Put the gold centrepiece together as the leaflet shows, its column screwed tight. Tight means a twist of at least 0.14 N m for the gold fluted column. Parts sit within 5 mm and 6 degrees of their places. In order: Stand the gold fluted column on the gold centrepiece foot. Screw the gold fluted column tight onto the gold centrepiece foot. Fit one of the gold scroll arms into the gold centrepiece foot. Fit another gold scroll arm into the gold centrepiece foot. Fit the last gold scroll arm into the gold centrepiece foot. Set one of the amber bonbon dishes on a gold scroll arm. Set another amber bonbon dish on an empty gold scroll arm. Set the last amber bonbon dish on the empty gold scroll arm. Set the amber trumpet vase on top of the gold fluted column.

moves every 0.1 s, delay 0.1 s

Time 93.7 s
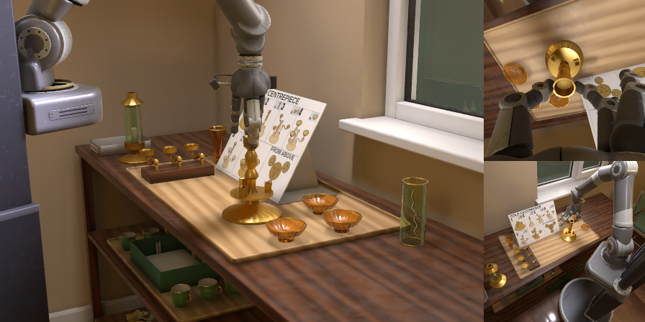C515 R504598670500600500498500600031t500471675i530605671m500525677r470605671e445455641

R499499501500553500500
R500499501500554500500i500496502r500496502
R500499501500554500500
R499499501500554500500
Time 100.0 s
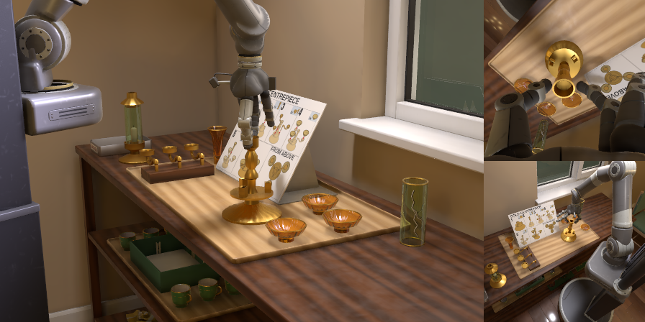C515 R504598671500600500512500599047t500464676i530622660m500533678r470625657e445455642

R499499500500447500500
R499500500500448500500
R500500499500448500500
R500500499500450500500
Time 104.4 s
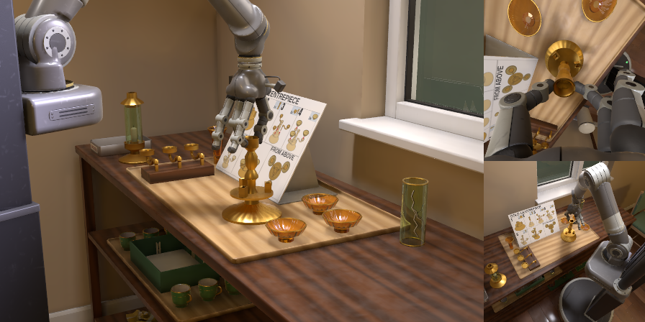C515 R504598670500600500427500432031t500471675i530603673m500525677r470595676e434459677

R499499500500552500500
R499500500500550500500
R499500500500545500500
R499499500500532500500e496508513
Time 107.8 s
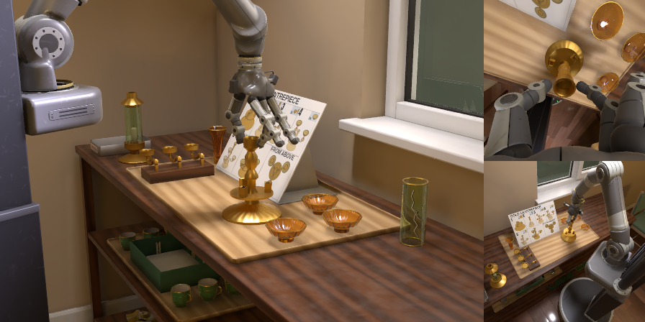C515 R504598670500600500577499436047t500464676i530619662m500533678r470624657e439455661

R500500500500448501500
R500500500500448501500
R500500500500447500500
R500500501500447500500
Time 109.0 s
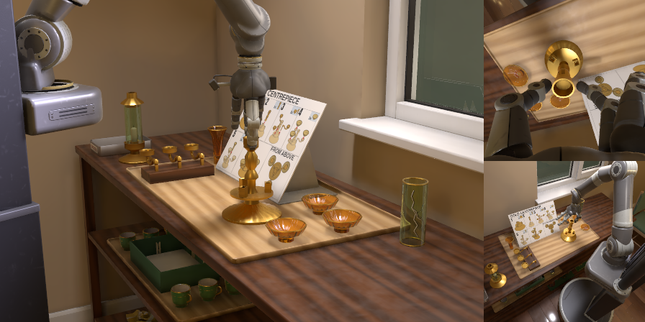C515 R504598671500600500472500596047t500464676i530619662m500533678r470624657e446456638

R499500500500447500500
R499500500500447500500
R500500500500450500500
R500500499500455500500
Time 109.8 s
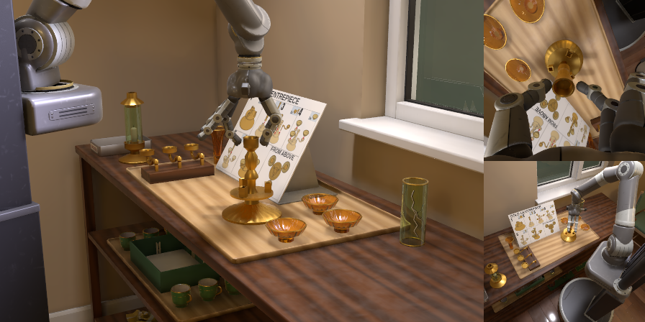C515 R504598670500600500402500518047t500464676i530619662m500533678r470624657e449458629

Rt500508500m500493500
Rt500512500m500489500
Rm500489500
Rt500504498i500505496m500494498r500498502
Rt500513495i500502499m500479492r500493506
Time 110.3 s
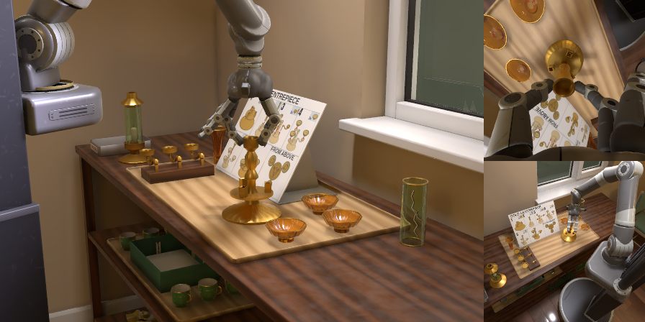C515 R504598670500600500402500519035t500470677i530619662m500527678r470624657e449458629

Rt500523490i500498502m500465483
R499500500500509500500t500526490i500493506m500464483r500492506
R499499500500526500500t500528489i500492506m500462482r500492506
R500499500500540500500i500492506r500492506
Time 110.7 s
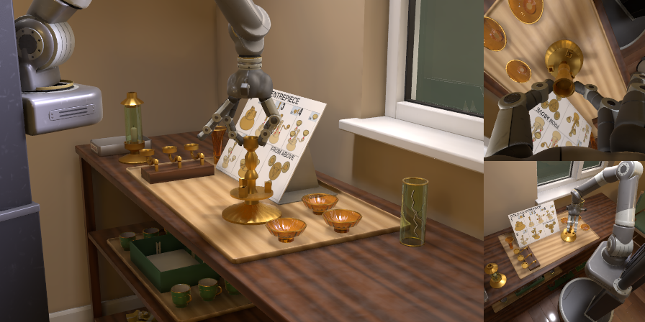C515 R504598670500600500404500530032t500470675i530617664m500525677r470617664e448458630

R500499501500549500500i500494504r500492505
R499499501500553500500r500492505
R499499501500553500500r500492505
R500499500500553500500r500492505e496497512
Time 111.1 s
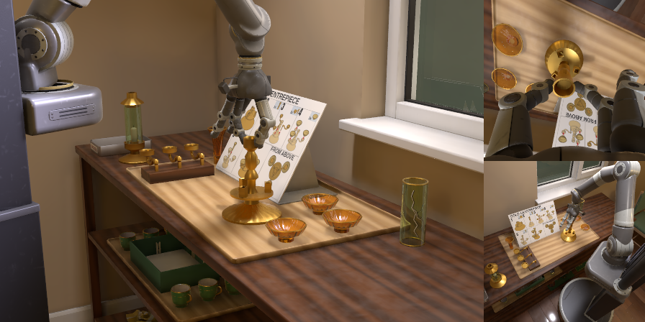C515 R504598670500600500442500581032t500471675i530606672m500525677r470608669e447456636

R500499500500553500500i500503498r500492504
R500499500500553500500
R499499501500553500500
R499499501500553500500r500496502
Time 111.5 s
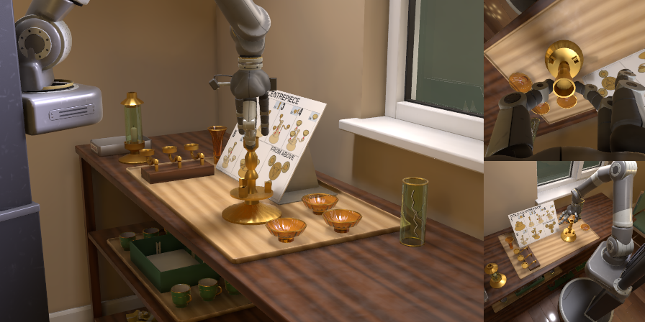C515 R504598670500600500529500596031t500471675i530604673m500525677r470598675e445455643

R500499500500553500500
R500499500500553500500
R500499500500553500500
R499499500500553500500
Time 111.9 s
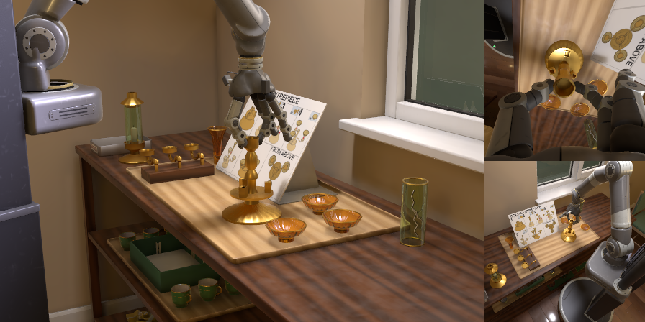C515 R504598670500600500590500544031t500471675i530604673m500525677r470595676e442455651

R499499500500553500500
R499499500500553500500
R500499500500553500500
R500499500500553500500
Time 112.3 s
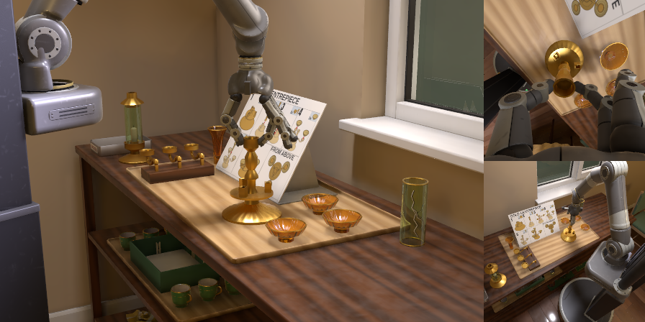C515 R504598670500600500594500465031t500471675i530604673m500525677r470595677e440455658

R499499500500553500500
R499499500500552500500
R499499500500552500500
R499500500500553500500
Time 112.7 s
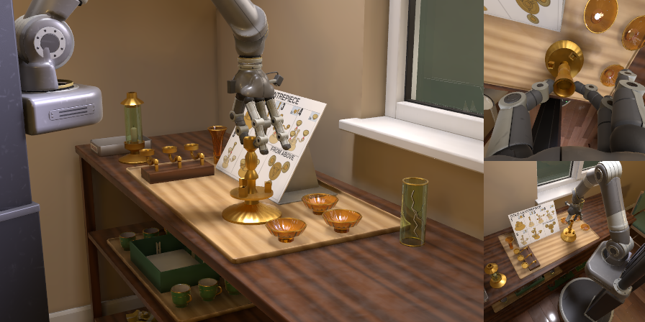C515 R504598670500600500539500408031t500471675i530604673m500525677r470595677e437456666

R499500500500553500500e494505517
R499499500500553500500
R499499500500553500500
R499500500500553500500
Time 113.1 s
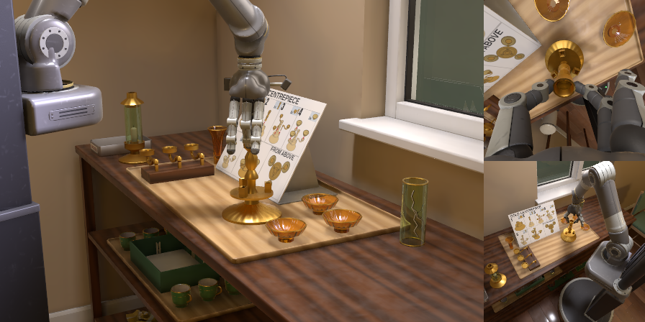C515 R504598670500600500460500409031t500471675i530604673m500525677r470595677e435459675

R499500500500552500500
R499499500500552500500
R499500500500553500500
R499500500500550500500e494511521
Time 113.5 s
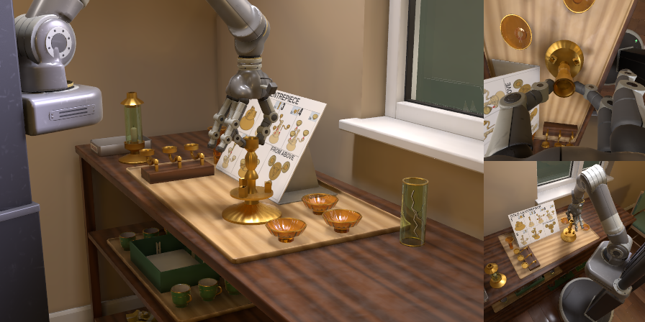C515 R504598670500600500410500457031t500471675i530604673m500525677r470595677e432462683

R499499500500545500500
R499499500500533500500
R499499500500515500500
R499499500500504500500
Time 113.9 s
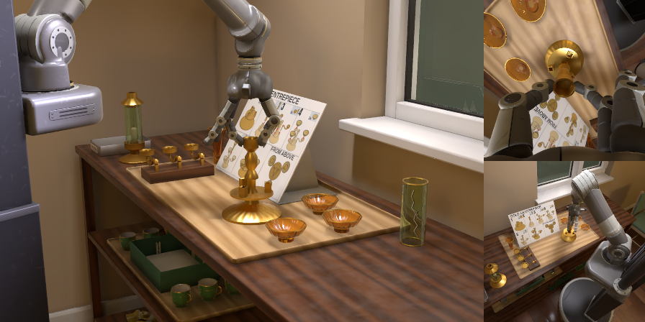C515 R504598671500600500403500523031t500471675i530604673m500525677r470595677e430467692

hold
hold
R499500499t500514496i500502499m500480493
Rt500501500i500501500m500499500
R499501499t500498500m500501500
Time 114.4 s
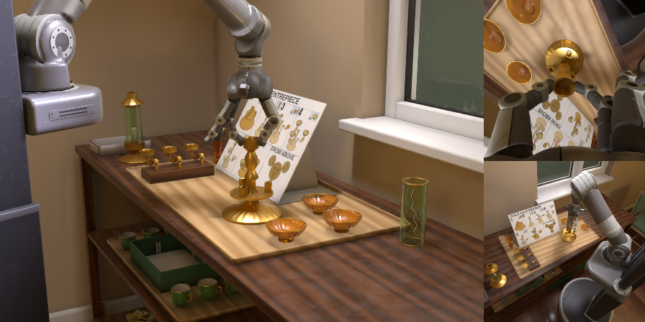C515 R504598671500600500403500524032t500471675i530605672m500525677r470595677e430467692

Rt500497500m500502500
Rt500497500m500503500
R500500500t500493500i500506496m500509500r500509496
Rt500491500i500508495m500510501r500517491
Rt500494500i500514490r500517490
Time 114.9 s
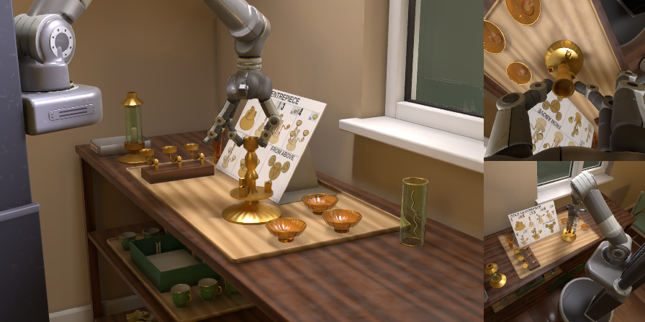C515 R504599670500600500403500524044t500465676i530606672m500532677r470599675e430467692

Ri500510493r500515490
R500497500i500507495r500512491
R500486500i500506495r500512491
R498479505500499500500t500506500i500508493m500494500r500509492
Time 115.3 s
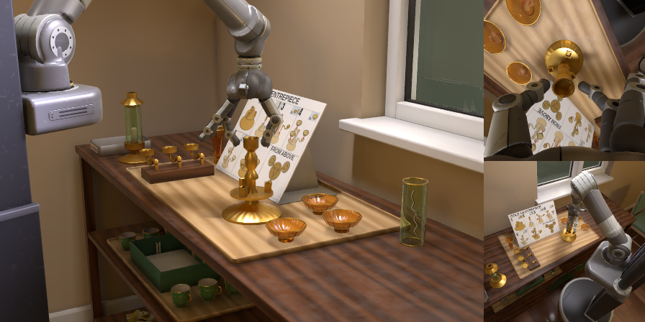C515 R504598670500600500403500524054t500460676i530617664m500537678r470616664e430467692

R492483518500497500500t500509500m500492500e481497509
R487492532500495500500t500508498i500504496m500487497r500499500e478502516
R483502543501493500500t500503500i500504497m500497500r500501499e478503515
R481507548501492500500t500504500m500496500e477509520
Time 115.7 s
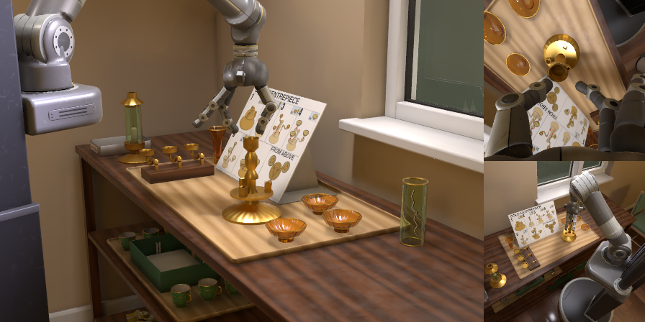C515 R501591678500600500402500520040t500467675i530622660m500530678r470623658e422465694

R481510549501491500500e477513523
R481512550501490500500
R481513549502490500500t500504499i500500499m500493498r500499501
R481513548502490500500t500513496i500494505m500479493r500496504
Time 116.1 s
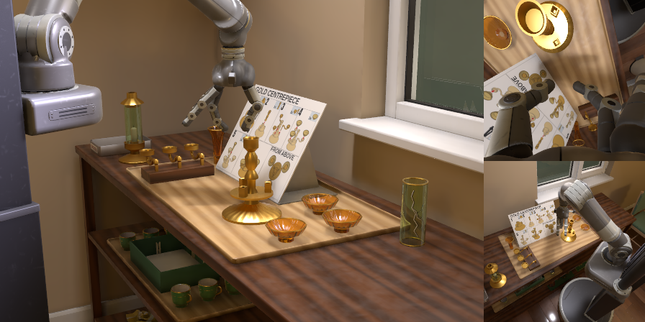C515 R493596700500600502400500507033t500470675i530624657m500526678r470624657e412469703

R481514548502489500500t500499500i500501500m500500501r500501500
R481515549502489500500t500499501r500501499
R481515548502489500500
R481516547502489500500r500501499
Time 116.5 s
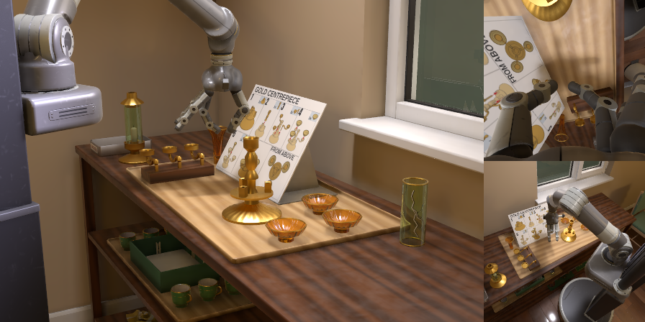C515 R485602721500600504400500491023t500474674i530624658m500520677r470624658e406474708

R481516548502489501500
R482517548502490501500r500503497
R482518547502491500500r500504497
R481519546502491500500
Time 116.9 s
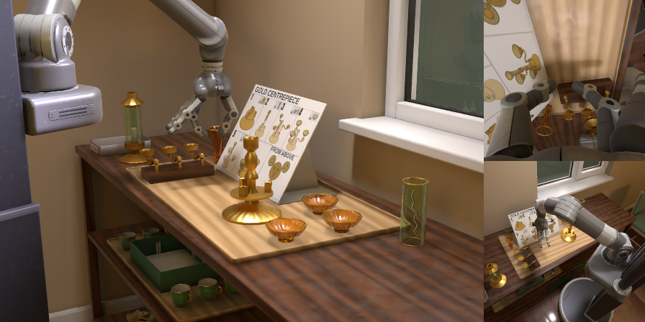C515 R475610745498600506404499473030t500472675i530625657m500525678r470622660e402483716

R482521545502491500500r500503497
R485523540502493500500
R489522529502495500500
R494517517501497500500
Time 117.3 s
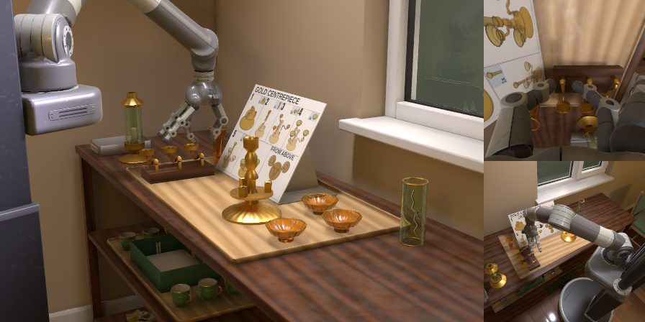C515 R468620764497600507408500462030t500472675i530625657m500525678r470625657e400493722

R498508506
R500502501
R500499499501500500500
hold
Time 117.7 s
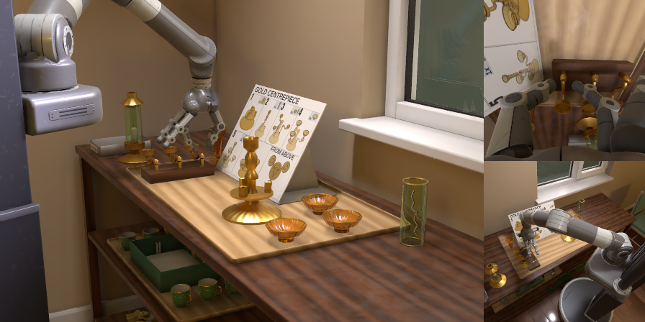C515 R467623767497600507408500460030t500472675i530625657m500525678r470625657e400495723

R500503500500499500500
R500513501501498500500
R501520502501498500500t500504501m500496500
R501521502501499501500
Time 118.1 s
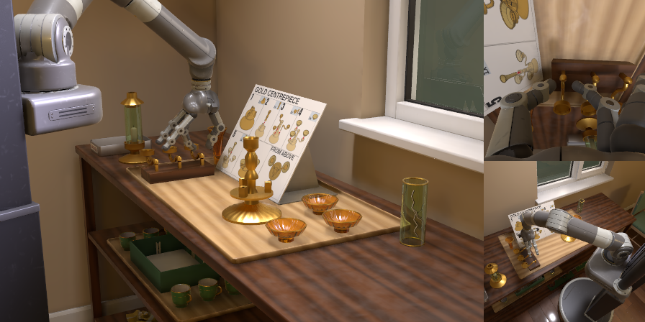C515 R467625767496600508409500458030t500472675i530625657m500525678r470625657e401496723

R499518501t500504500m500496500
R499509500t500504499i500499501m500494498r500499501
R500502500t500502500i500500499m500499500r500500501
Ri500500499
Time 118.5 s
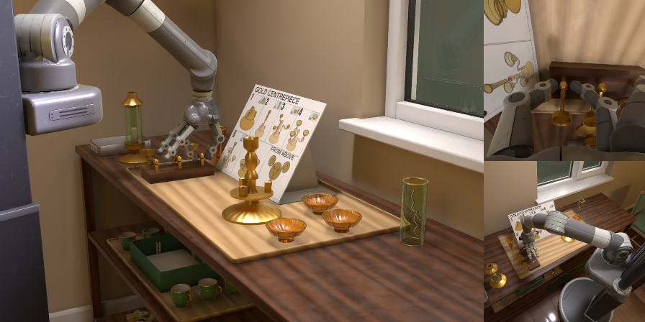C515 R467633768495600509409500458021t500476676i530625657m500520678r470625657e404501724

R500500500t500504500i500501499m500497501
Rt500505500m500496500
Rt500505500m500495500
Rt500501500m500495500r500501499
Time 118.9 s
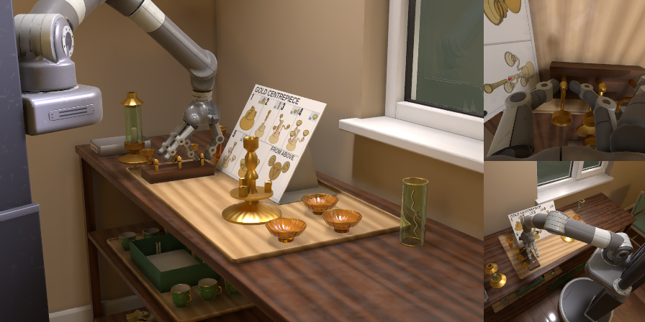C515 R467633768496599509409500458014t500480676i530625656m500517678r470624658e404501724

Rt500506497i500498502m500490496r500500499
Rt500516493i500493506m500475488r500497502
Rt500526488i500493506m500464479r500494505
Rt500526487i500492506m500462478r500493505
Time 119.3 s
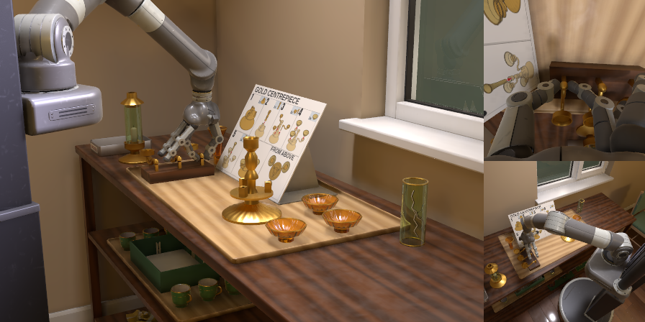C515 R467633768496599509409500458010t500481675i530622659m500515678r470618662e404501724

Rt500526487i500492506m500462478r500494504
Ri500492506r500496503
Rt500525488i500492505r500499501
Ri500492505r500501499
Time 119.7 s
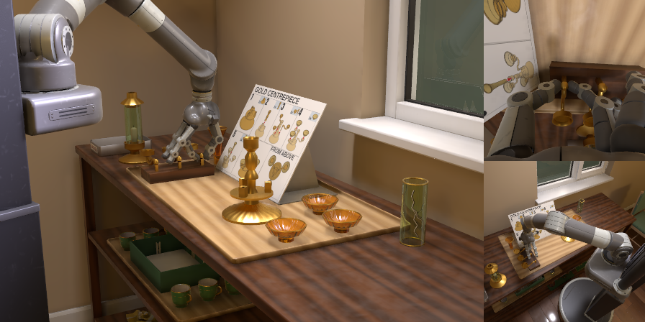C515 R467633768495599509409500458009t500483675i530613666m500515677r470607671e404501724

Ri500492505
Ri500492505
Ri500492505r500497502
Ri500492504r500495503
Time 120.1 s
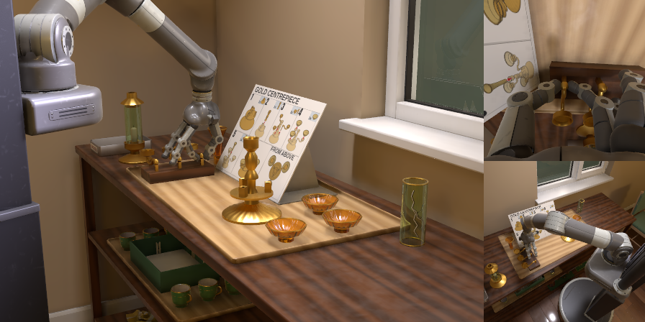C515 R467633768495599509409500458009t500483675i530603672m500515677r470608670e404501724

R501499499
hold
Ri500497501r500498501
hold
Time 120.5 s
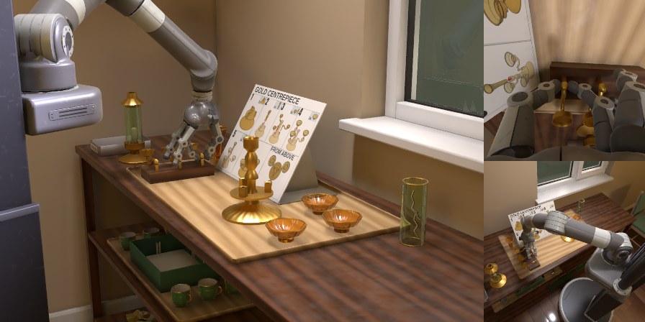C515 R467633768495599509409500458009t500483675i530596676m500515677r470603673e404501724

R500498500
R500489500r500498501
R500477499
R502470496
R505471492
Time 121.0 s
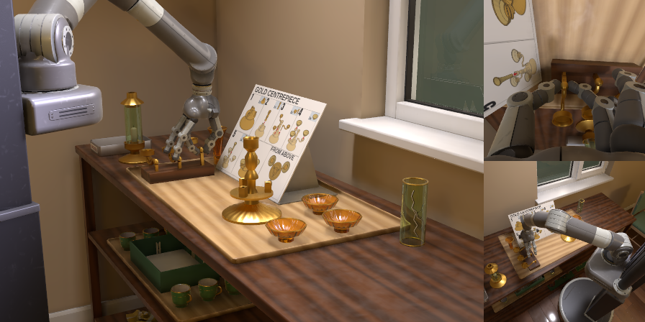C515 R467626768496599509409500458009t500483675i530595676m500515677r470601674e403497723

R509475481500497500500r500498501
R514477466500493500500
R516477455500486500500
R514478451500479501500
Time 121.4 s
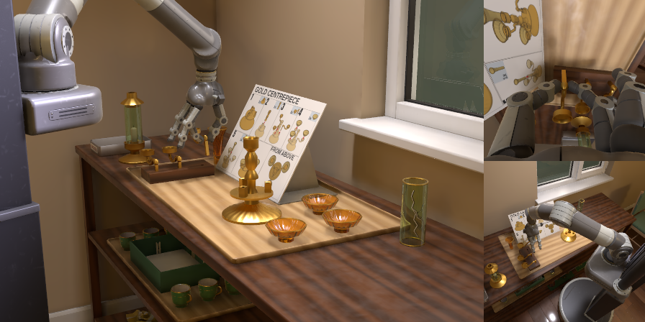C515 R473614754495599509415501447009t500483675i530595676m500515677r470599675e405483716

R510479450500474502500
R507479450500471502500
R505478449500468502500
R503478449499466502500
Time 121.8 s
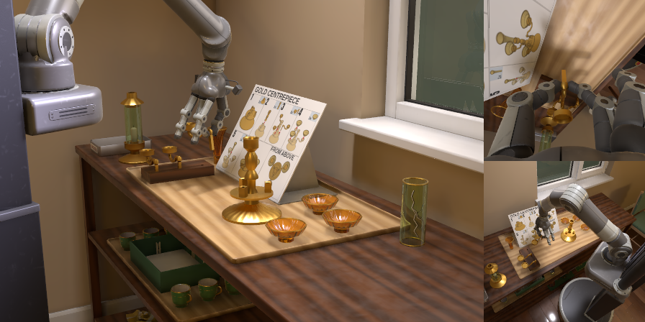C515 R476605731490599506445500416009t500483675i530595676m500515677r470599675e414469703

R502479449499465501500
R501480450499465502500
R502480449499464502500
R503481448499464502500
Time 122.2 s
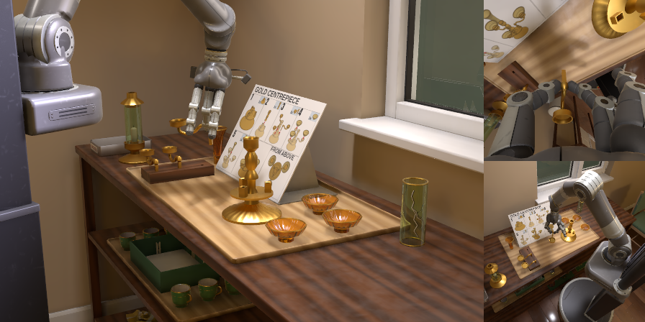C515 R476596709487599500496499400009t500483675i530595676m500515677r470599675e417458688

R506483448498464502500
R509485448498464501500
R514488450498466501500
R518492450498468501500
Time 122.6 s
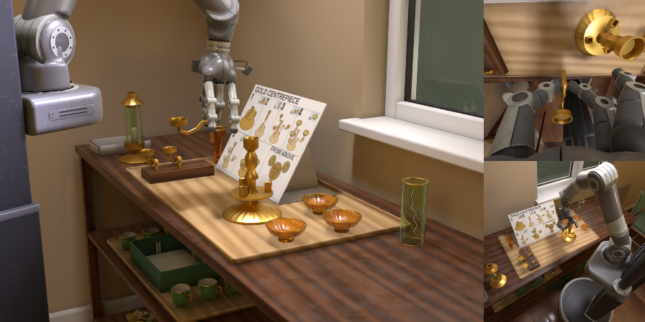C515 R479590689488599493542498409009t500483675i530595676m500515677r470599675e419452678

R525496452498469501500
R531500456498471501500
R533506463498476500500
R532510471498482500500
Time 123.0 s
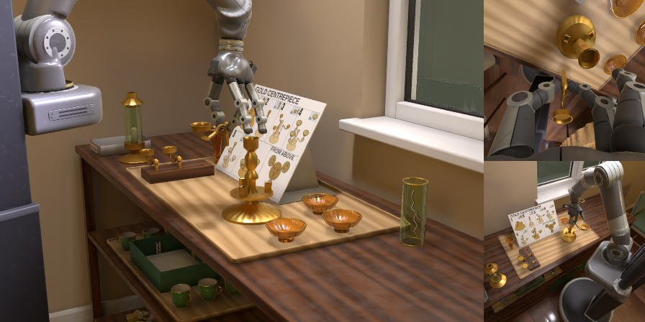C515 R490589668492599486578498437009t500483675i530595676m500515677r470599675e425451670

R523512482499489500500
R512512493
R503508498499499499500
R500503500
